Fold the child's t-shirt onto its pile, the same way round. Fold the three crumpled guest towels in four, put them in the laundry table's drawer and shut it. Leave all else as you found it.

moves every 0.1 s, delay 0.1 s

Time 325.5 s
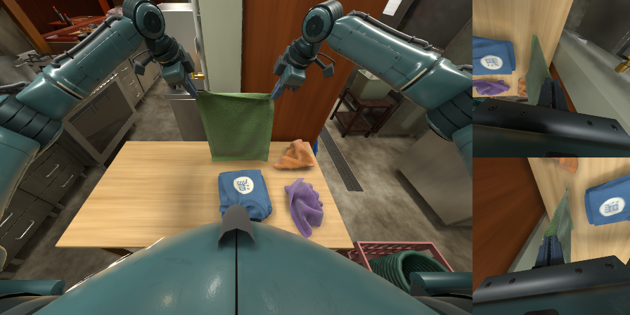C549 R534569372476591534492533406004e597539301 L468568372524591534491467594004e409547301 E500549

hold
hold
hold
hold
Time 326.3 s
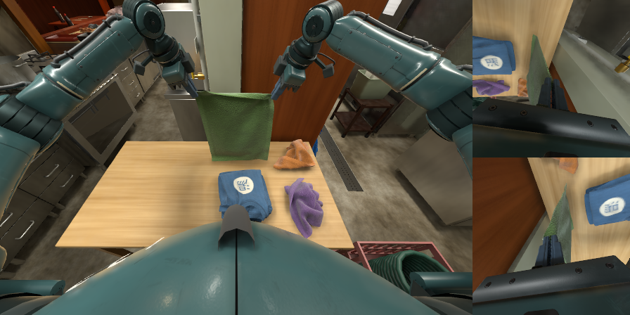C549 R534569372476591534492533406004e597539301 L468568372524591534491467594004e409547301 E500549

hold
hold
hold
hold
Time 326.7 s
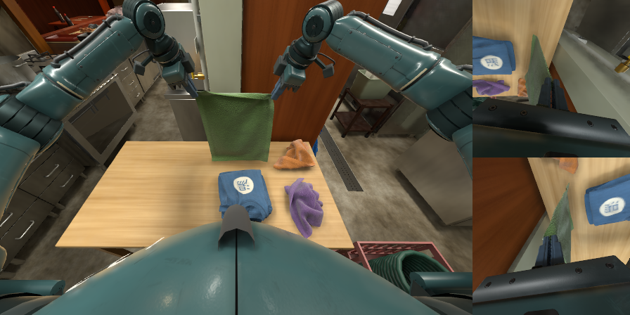C549 R534569372476591534492533406004e597539301 L468568372524591534491467594004e409547301 E500549

hold
L500500500500500500492
hold
hold
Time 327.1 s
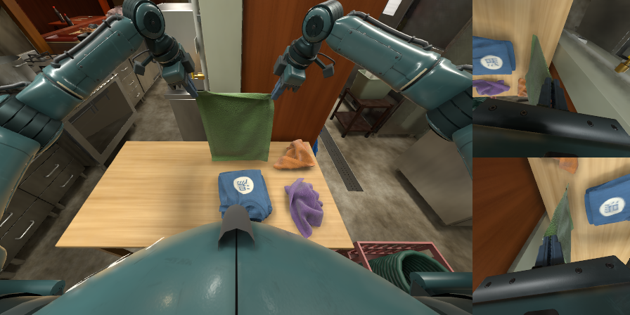C549 R534569372476591534492533406004e597539301 L468568372524591534491467594003e409547301 E500549

R500499500 L499499500
R500495500 L500495500
R500490500 L500490500
R500486500e500490499 L500487499
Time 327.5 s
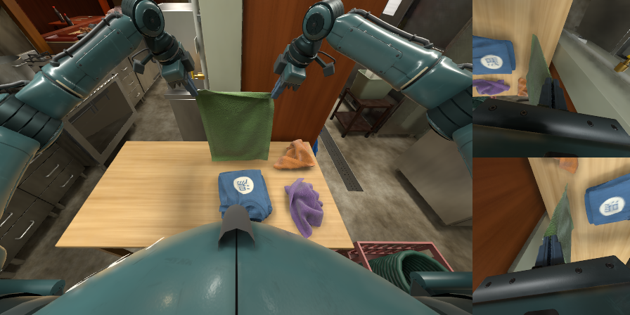C549 R534567372476591534492533406004e597538301 L468566372524591534491467594003e410546302 E500549

R500485500 L500486500
R500483500 L501485500
R500483500 L501484500
R500483500 L501483500500499500500
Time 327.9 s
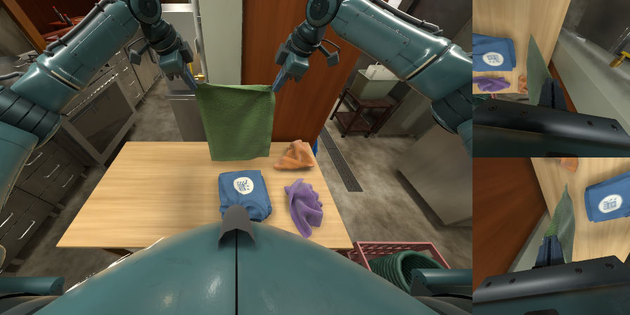C549 R534561372476591534492533406004e595535302 L468560372524591534491467594003e411543302 E500549

R500483500501500500500 L501484500
R500486500 L500487500
R500489500 L500490500
R500494500 L501494500
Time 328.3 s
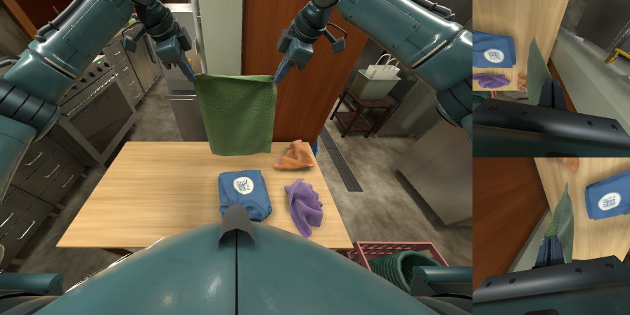C549 R534554372476591534492533406004e594532302 L469554372524591534490467594003e413540303 E500549

R500498500
hold
hold
hold
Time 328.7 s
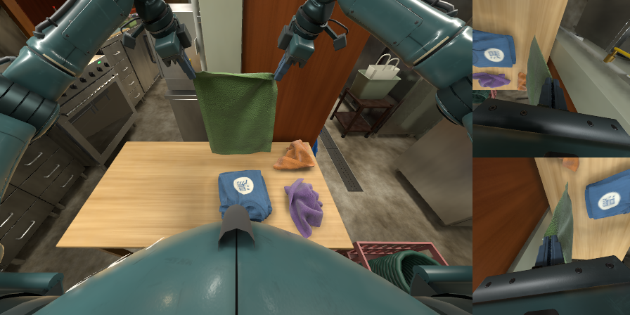C549 R533554372476591534492533406004e594532302 L469554372524591534490467594003e413539303 E500549

B499502500
B499506500
B498509500
L498500500 B497512500
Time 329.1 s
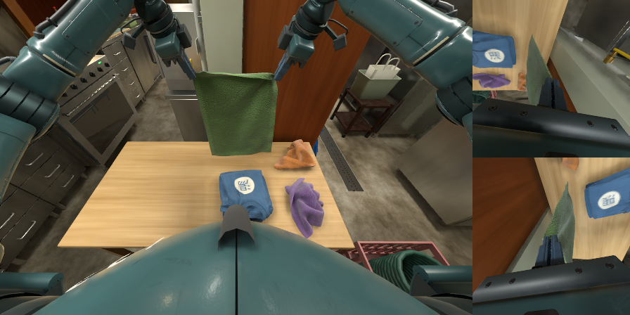C549 R533554372475591534492533406004e594532302 L469554372524591534490467594003e413539303 E500549

B496516500
B495519500
B494522500
B494524500
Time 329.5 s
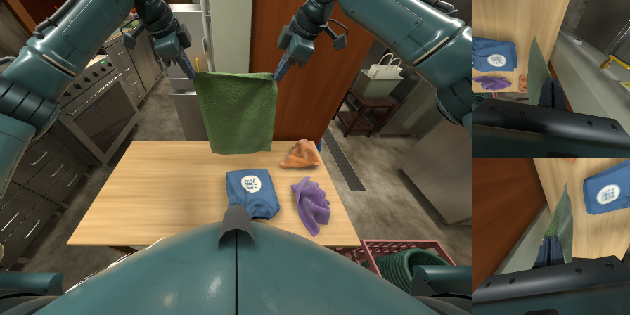C549 R533554372476591534492533406004e594532302 L469554372524591534490467594003e413539303 E500549

B494527500
B493529500
B492531500
B492533500
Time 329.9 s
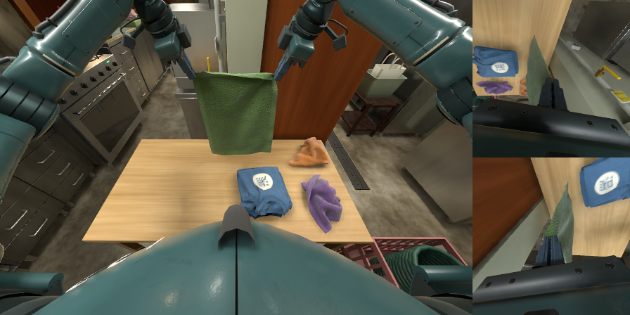C549 R533554372476591534492533406004e594532302 L469554372524591534490467594003e413539303 E500549

B492534500
B491536500
B491537500
B491537500
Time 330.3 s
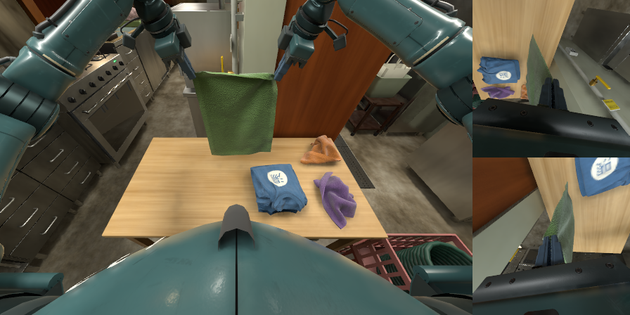C549 R533554372476591534492533406004e594532302 L469554372524591534490467594003e413539303 E500549

B490538501
B490538501
B491538500
B491538500
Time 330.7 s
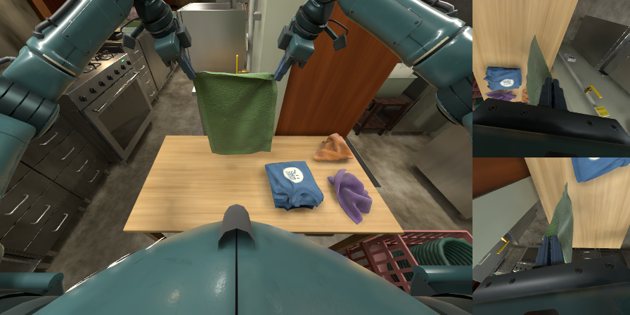C549 R534554372476591534492533406004e594532302 L469554372524591534490467594003e413540303 E500549

B491537500
B491536500
B491534500
B492533500
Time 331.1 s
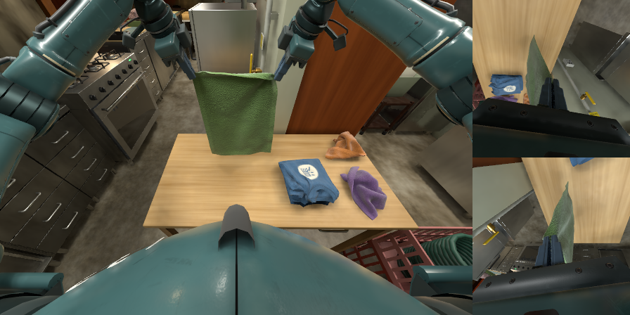C549 R534554372476591534492533406004e594532302 L469554372524591534490467594003e413539303 E500549

B493531500
R500500500 B493529500
B493526500
B494524500
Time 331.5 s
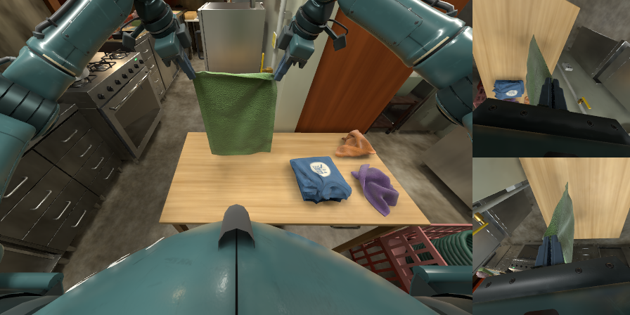C549 R533554372476591534492533406004e594532302 L469554372524591534490467594003e413539303 E500549

B495521500
B495518500
B496515500
B497513500
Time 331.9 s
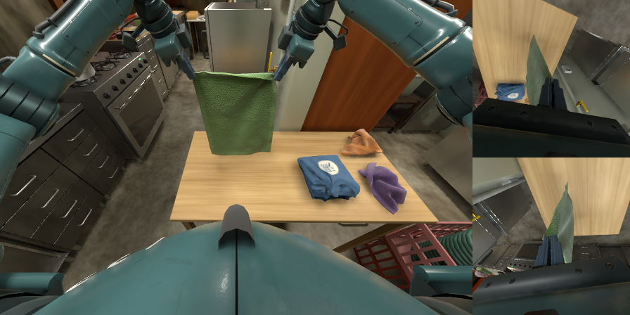C549 R533554372476591534492533406004e594532302 L469554372524591534490467594003e413540303 E500549

B498509500
B499505500
hold
hold
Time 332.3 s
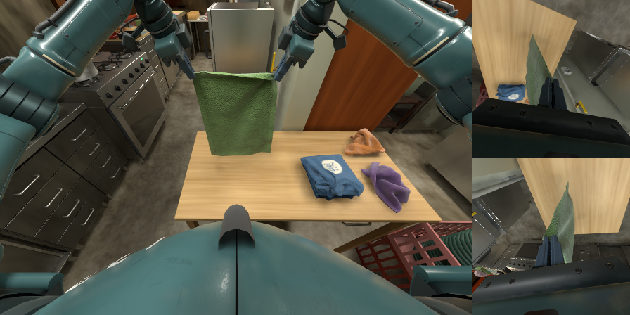C549 R533554372476591534492533406004e594532302 L469554372524591534490467594003e413540303 E500549

hold
hold
hold
hold
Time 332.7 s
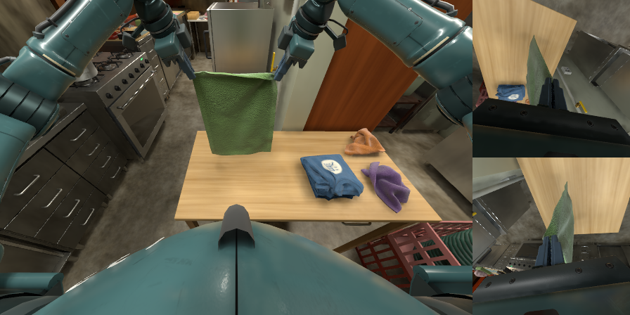C549 R533554372476591534492533406004e594532302 L469554372524591534490467594003e413539303 E500549

hold
hold
hold
hold
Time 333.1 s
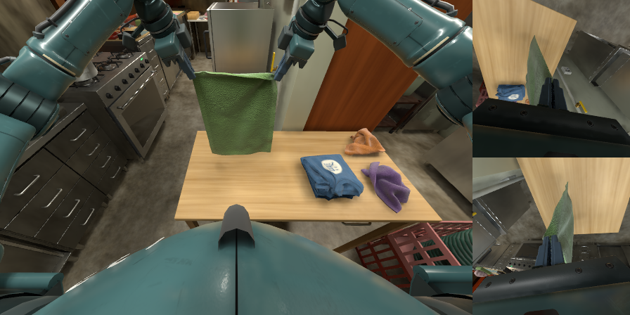C549 R533554372476591534492533406004e594532302 L469554372524591534490467594003e413539303 E500549

hold
hold
hold
hold
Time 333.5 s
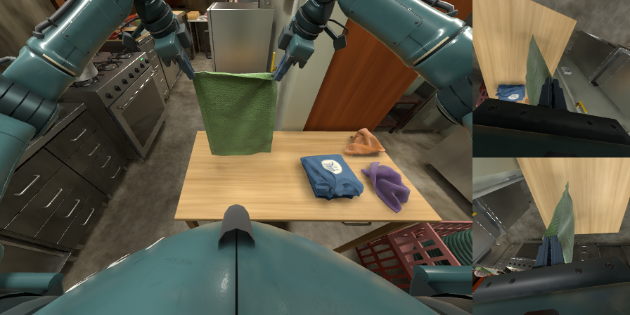C549 R533554372476591534492533406004e594532302 L469554372524591534490467594003e413539303 E500549

hold
hold
hold
hold
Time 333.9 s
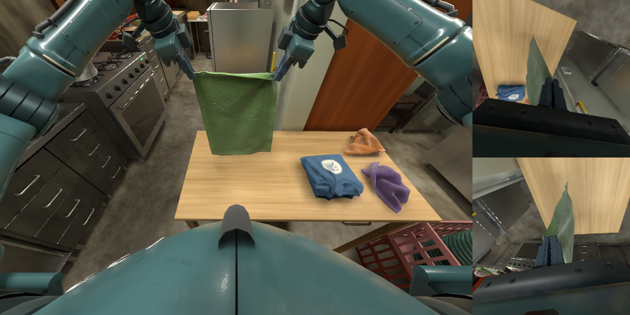C549 R533554372476591534492533406004e594532302 L469554372524591534490467594003e413539303 E500549

hold
hold
hold
hold
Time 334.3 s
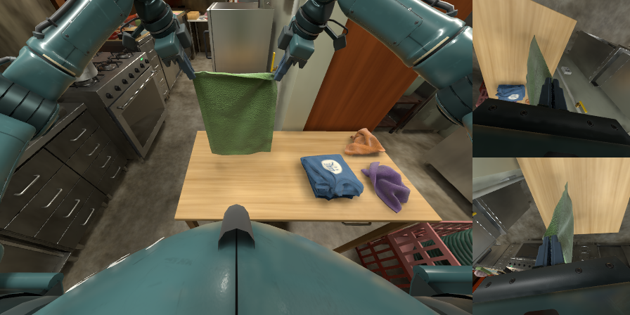C549 R533554372476591534492533406004e594532302 L469554372524591534490467594003e413539303 E500549

hold
R500500499 L500500499
R497500495 L497500494
R495500489499500500500 L494500489499500500500
R493500485498500500500 L492500486
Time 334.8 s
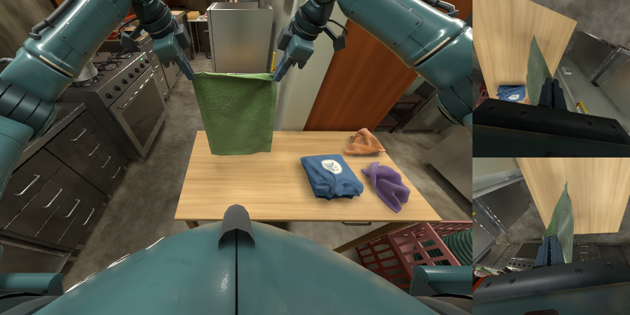C549 R532554370476591534492533406004e595532302 L468554370524591534490468594003e411540302 E500549

R492500484 L492500484498501500500
R492501483498500500500 L492500482
R492502481 L491501481498500500500
R491502479498500500500 L491501479498500500500
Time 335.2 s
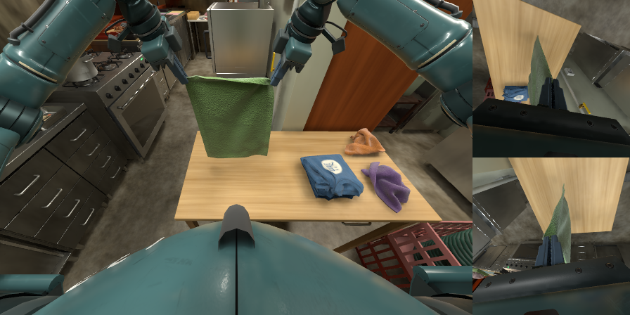C549 R529554362476592532492531405004e596532301 L464554362524592532491469595003e405542299 E500549

R491502478497500500500 L491500478497501500500
R491502478 L490501477497501500500
R491503477498499501500 L490501477498501500500
R491504475497499500500 L491502475497501500500
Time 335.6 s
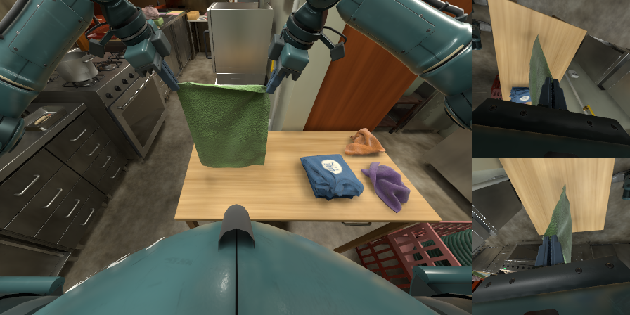C549 R524556352475592529493528404004e598533300 L460554352525592529492472596003e398544294 E500549

R491504475497500500500e503498498 L491502475497501500500
R491504475497500500500 L491501475497501500500
R493504474497499500500 L492502474497501500500
R493505474497499500500 L493502474497501500500
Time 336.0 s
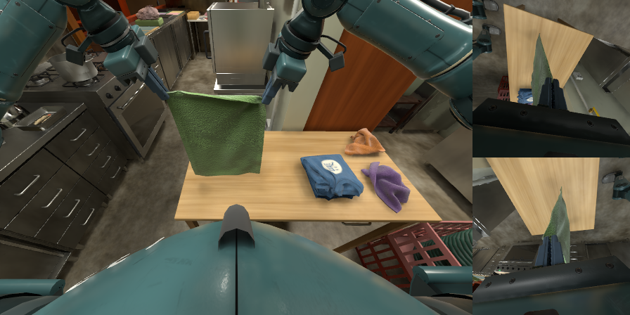C549 R521557341475593525494525403004e599533300 L456555341525593525493476597003e392545289 E500549

R494505474497500500500 L493502474497501500500
R494505475497500500500 L494502474
R495505475497499500500 L494503475497501500500e487498486
R495506475 L495503475
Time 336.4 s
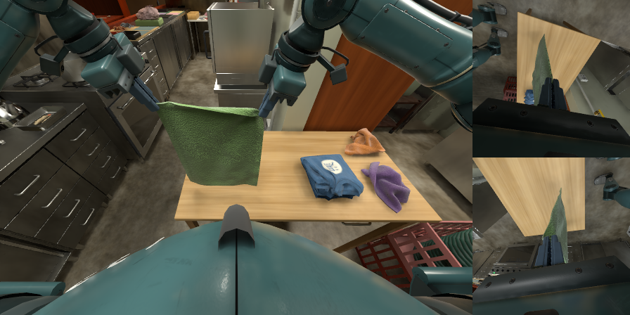C549 R518560330475594522495521402004e600534299 L453556329525594522494479598003e387545283 E500549

R496506476498500500500 L496503476498500500500
R497506477e504499498 L496505477498500500500
R497507478498500500500e504498498 L496507478498501500500
R497507479 L497507479498501500500
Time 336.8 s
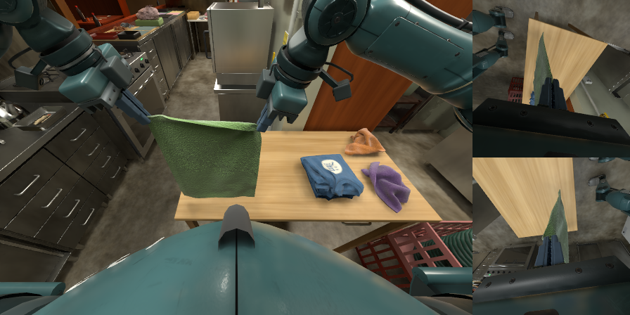C549 R516563319475595520495519402004e601534299 L452558319526595520495481598003e382546277 E500549

R498507480498500500500 L497508481
R499507482 L498508482
R499507484 L499507483498500500500
R499506485499499500500 L499506485
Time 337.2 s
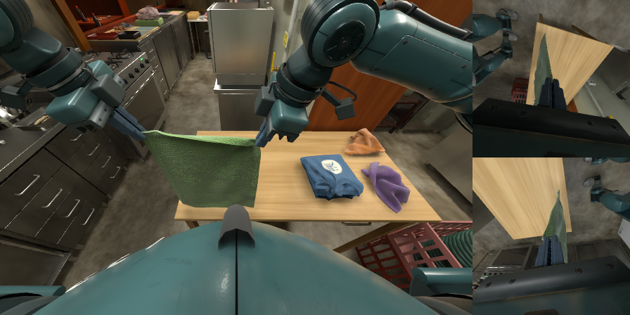C549 R515566311475595519495518402004e602535298 L451562311526595518495482598003e378546271 E500549

R499505488 L498505488
R499503493499500500500 L499503493
hold
R500500500499500500500
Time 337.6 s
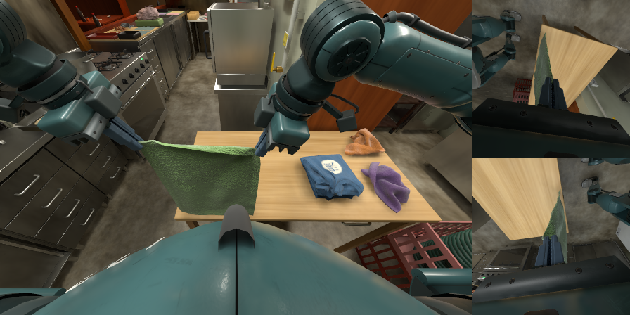C549 R515567308475595518496517402004e602535298 L451563307526595518495483598003e377546269 E500549

hold
hold
R501503504 L500504504
R501507508 L500507508
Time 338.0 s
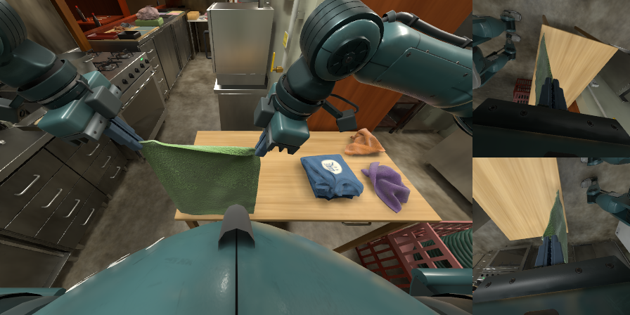C549 R515568308475595518496517402004e602536299 L451564308526595518495483598003e377547269 E500549

R500510511 L500509511
R500511512 L500510512499501501500
R501511512 L500512512
R501512513 L500513513500500500500
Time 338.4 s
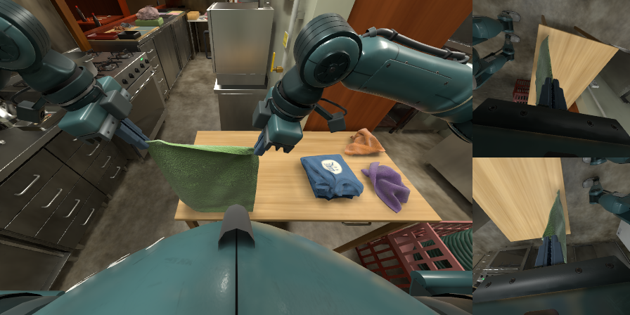C549 R515573314475595518496517402004e602539298 L451569313525595517496484599003e378549271 E500549

R500513513 L500513514
R500514515 L500514515
R500515516501500500500 L500515515501500500500
R500515516 L500515516502499500500
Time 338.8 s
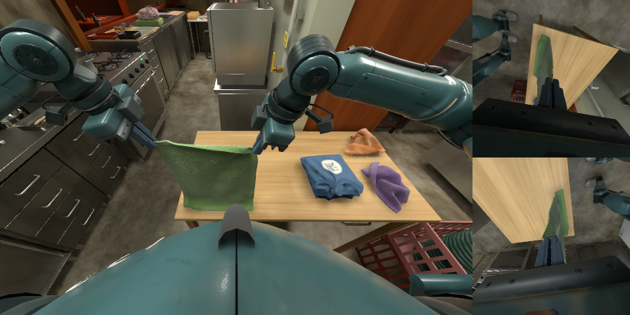C549 R515579320475595518496518402004e602543299 L451575320525595518495483598003e379552272 E500549

R500516516502501500500 L500516516503499500500
R500517517503501500500 L500516517503500500500
R500517517503501500500 L500517518503500500500
R500517518502501500500 L500518518502499500500
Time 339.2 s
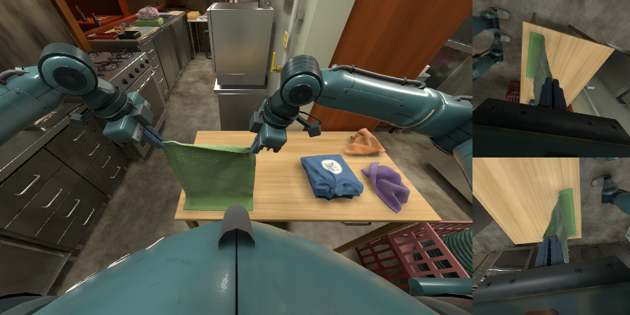C549 R515586328475594522495521402004e601547299 L451582327525594522495479598003e380555273 E500549

R500518518502500500500 L500518518502499500500
R500519518503501500500 L500518519503499500500
R500519519503501501500 L500519519503499500500
R500519519503501501500 L500518519503499500500
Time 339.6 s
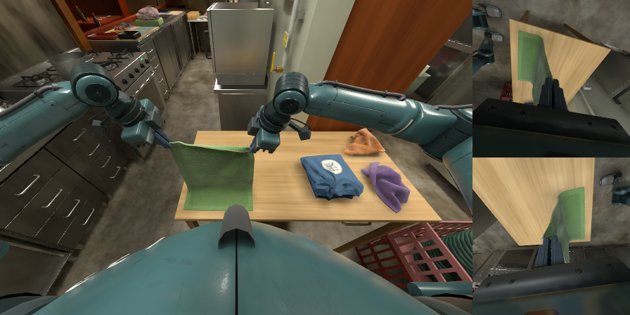C549 R515595336475593526494525403004e600551299 L451591336525593526493475597003e382559275 E500549

R501518520503501500500 L500518519503499500500
R500518520503501500500e495506502 L499519520503499500500
R499518520503501500500e495506502 L500518520503499500500
R500518520503501500500e495506502 L500517520504500500500
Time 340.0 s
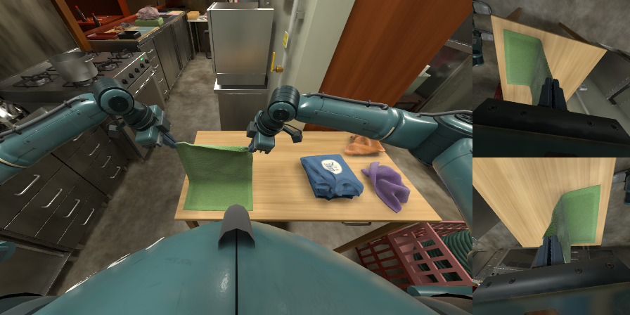C549 R515603345475592530493529405004e598554300 L451599345525592530492471595003e385563277 E500549

R501518519503501500500 L500518520504499500500
R500517519504501500500 L500518519504499500500
R500516520504501500500 L500516520504499500500
R500516519503501500500 L500516520503499500500
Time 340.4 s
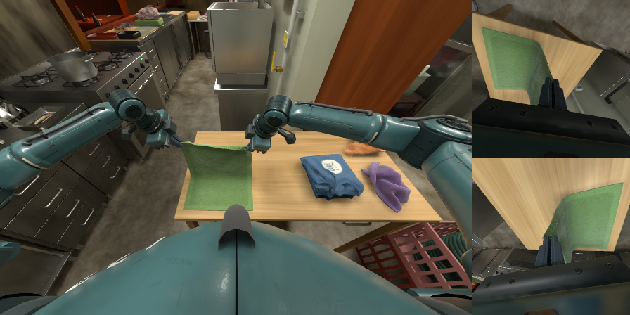C549 R515610354476591534492533406004e595557301 L451606354524590535491466594003e388566279 E500549

R500516519503501500500 L500516519503499500500
R500516519504501501500 L500516518504499500500
R500515518504501501500 L500515517504499500500
R500514517503501500500 L500514517503499500500
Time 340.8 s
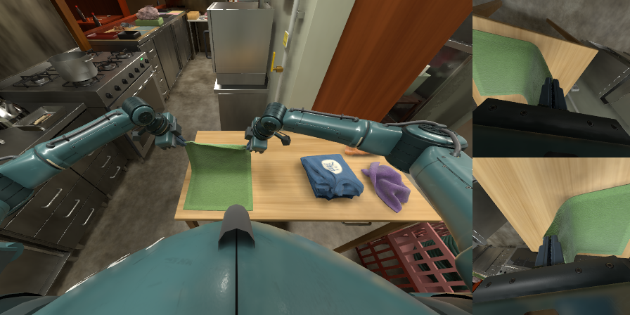C549 R515618362476589539490538408004e592561301 L451614362524589539490462592003e391570281 E500549

R500514516503501500500 L500513517503499500500
R500514516503501500500 L500513517503499500500
R500512515503501500500 L500512515503499500500
R500511514503501500500 L500511514503500501500
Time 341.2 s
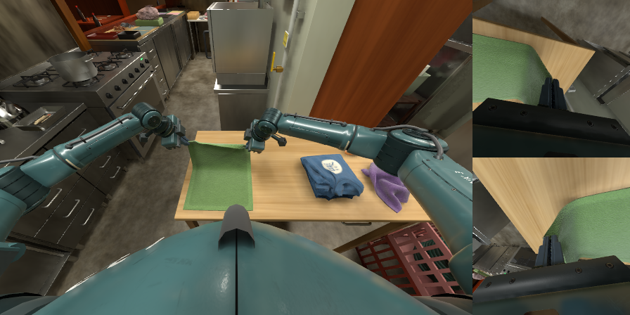C549 R515624369476587542489541409004e588564302 L451620369523587543489459590003e395573284 E500549

R500510513503501500500 L500510513503500501500
R500510513 L500510513502499500500
R500509511502501500500 L500509511502499500500e506501504
R500507509 L500507509502499500500e504500503
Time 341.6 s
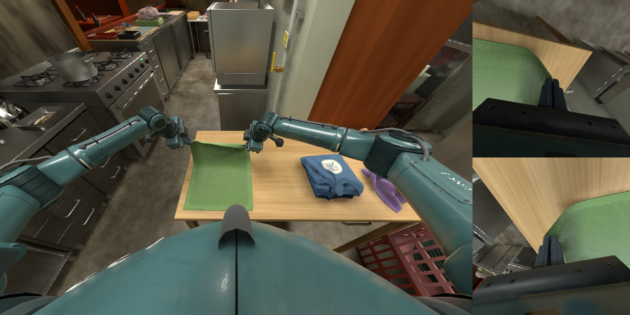C549 R515628375477586545488544411004e584567303 L451624374523586545489456589003e399574286 E500549

R500504505 L499503506
R500501502501500500500 L500501502
hold
hold
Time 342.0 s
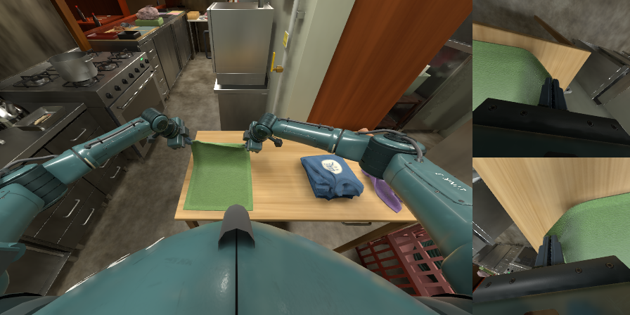C549 R515629376477586546488545411004e583567303 L451625376522586546488455589003e400574287 E500549

hold
R500500500 L500500500501500500500
R500500499 L500500499
R500498495501500500500 L499499495
R500496491 L500498490
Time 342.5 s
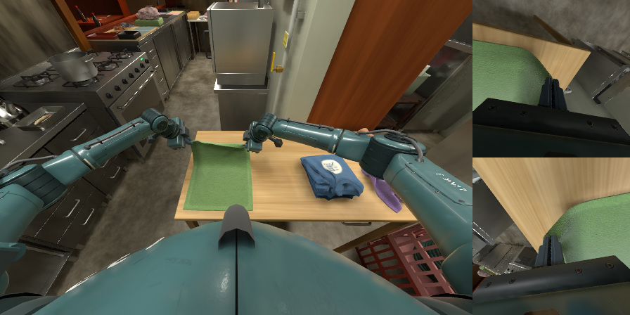C549 R515629375477585546488545411004e584567302 L451625375522586547488455588003e399574286 E500549

R500496489501500500500 L500498487501500500500
R501496488 L499498486
R500497487501500500500 L500498485501500500500
R500497486 L500498484501499500500
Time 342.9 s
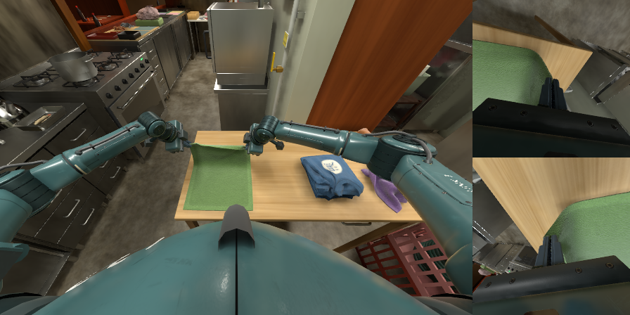C549 R515627370477585547488546412004e588567301 L451624369522585548488454588003e395574282 E500549

R500498485501501500500e509497497 L500499483501499500500
R500498484502501500500 L500500483501500499500
R501498484 L499500482502500499500
R500499482501500500500 L500500481
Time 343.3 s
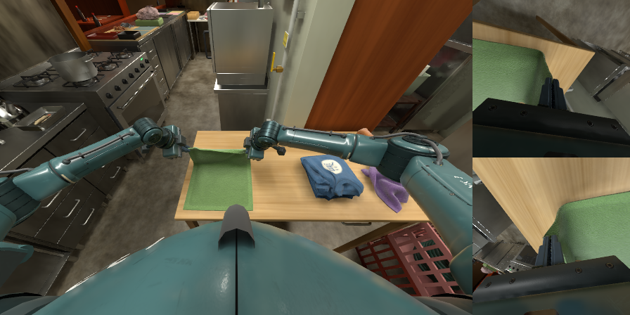C549 R515626363477584549488548413004e592567300 L451624361523584549487452587003e390574277 E500549

R500500482502501500500 L500500481502499500500
R500501482502501500500 L500501480
R500503482502501500500 L500502480502500500500
R500505481503501500500 L500505480503500500500
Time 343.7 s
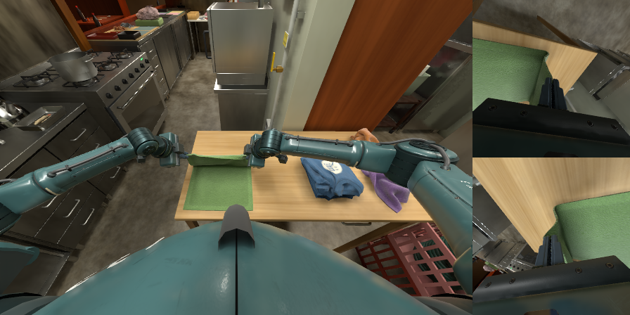C549 R515627355478583552487550414004e595568297 L451624352522583552486450586003e386574271 E500549

R500507481503500500500 L500508480503499500500
R501509481503500500500 L500510479503499500500
R500510482503501500500 L500511480503499500500
R500512481503501500500 L500513480502499500500
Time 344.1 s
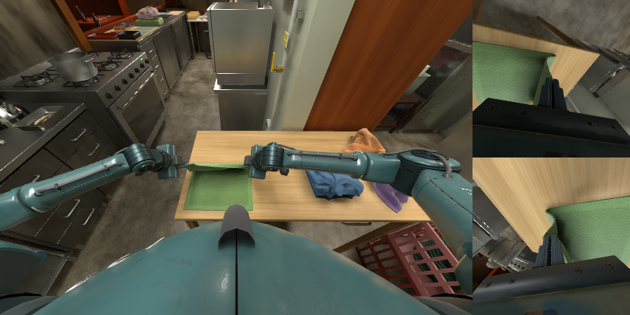C549 R515631346478580555486554417004e598573294 L451628343521580556485446583003e383575264 E500549

R500512482503501500500 L499514480502499500500
R500512483 L500513481503500500500
R500511483 L500513482503500500500
R501511484500500499500 L500513482503499500500
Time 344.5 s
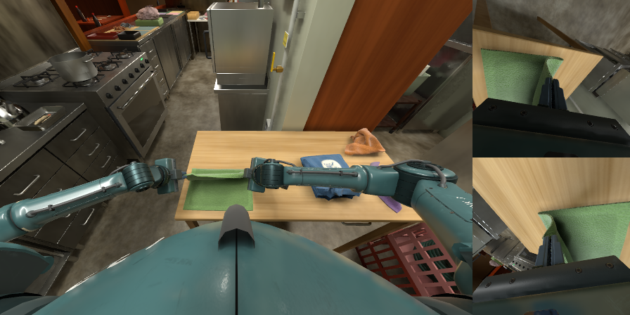C549 R515636338478579558486556418004e599577291 L451634335521578559485443581003e381577258 E500549

R501512484498500497500e498503500 L500512482503499501500
R500512485496499497500 L499512484503499502500
R499511486495499497500 L499512485
R500511486495499497500 L500512485502499501500
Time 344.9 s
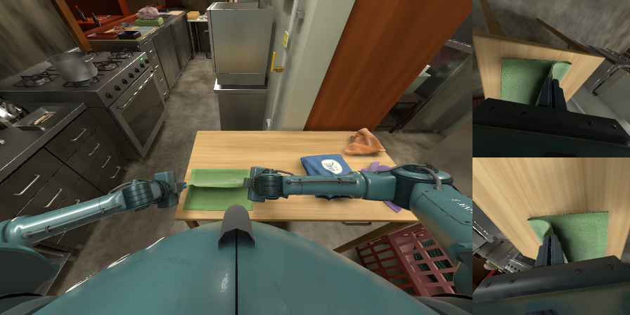C549 R515641332481583553489552415004e598579291 L451640327519576562485440579003e380579253 E500549

R500511487496499497500 L500512486503499501500
R500512487496499497500 L500512487503499501500
R500511488496499497500 L500512488503500501500
R500510490496499497500 L500512489502500501500
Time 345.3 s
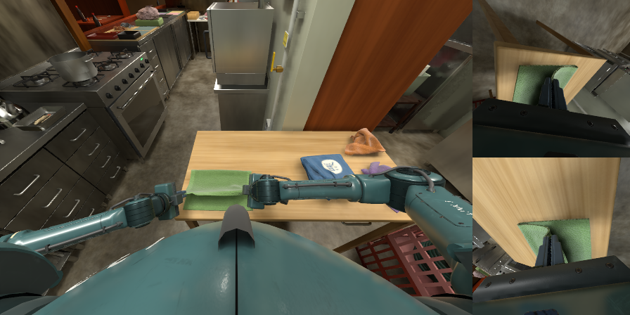C549 R515646326484586548492547412004e596580290 L451645321517574565485437576003e380581249 E500549

R500510491497499498500 L500511490502499501500e501503496
R501510492497499498500 L500510490502499501500e502503496
R500509492497499498500 L500509492
R500507493497500499500 L500508493501500501500
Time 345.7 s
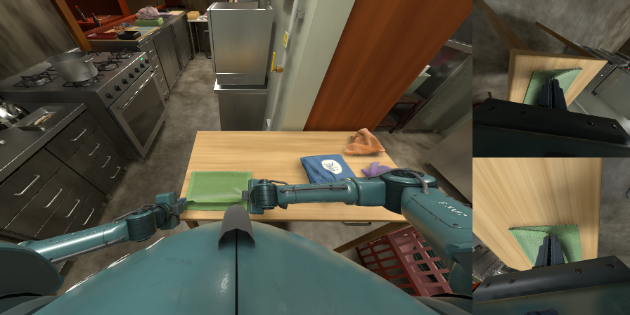C549 R515651323487589544494543410004e594582290 L451650317516573567485435574003e381583246 E500549

R500504496498500499500
hold
hold
hold
R501500499 L499500498
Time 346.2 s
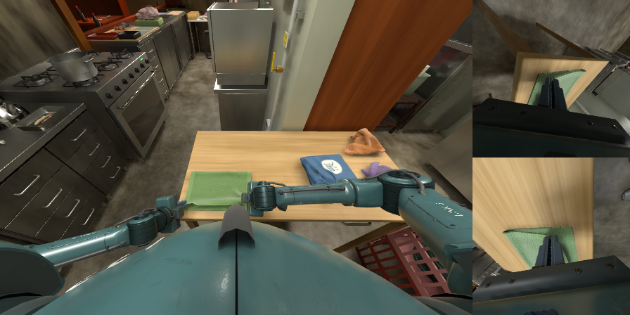C549 R515652321487590542495542409004e594583290 L451651316515573567486434574003e381584246 E500549

R501500498 L499501497
R501500496 L499501497
R501500496500500500510 L499501497500500500510
R500500496500500500505 L500500496500500500506
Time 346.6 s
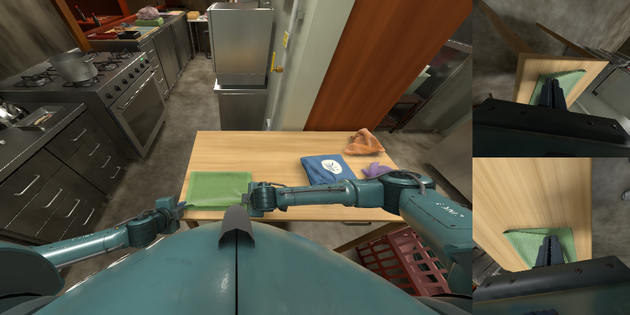C549 R516652320487590542494542409004e595583289 L451651315516573567486434574004e381583245 E500549

R500500496500500500506 L500499496500500500505
R500499496 L500498496
R500499496500500500511 L500498496501500500509
R499499496 L500499496
